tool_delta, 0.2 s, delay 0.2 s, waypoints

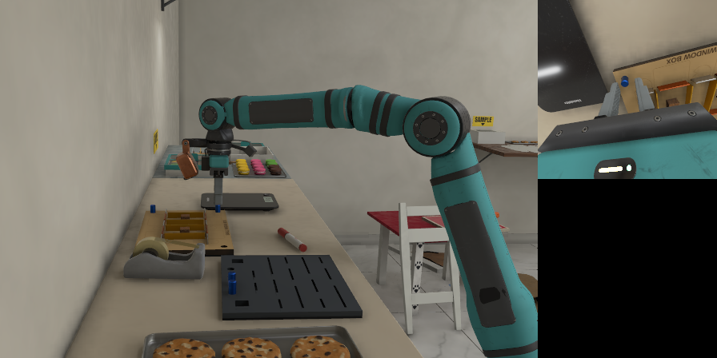R -125 350 1403, -1 100 0, 11 0 -99, 27. Base. Camera 404, 1 20 98, 100 -3 0

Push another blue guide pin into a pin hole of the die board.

R500591470500489500500 B500500500
